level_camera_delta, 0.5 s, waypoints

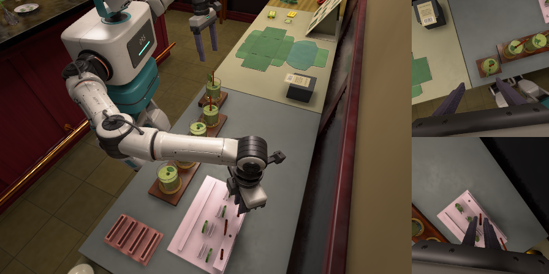R 84 640 271, 0 100 0, 29 0 -96, 18. L -1 536 937, 14 98 -10, -55 0 -84, 92. Camera 760, -2 77 64, 100 3 0

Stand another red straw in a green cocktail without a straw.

R500507500500500501489 L500500500500500500500
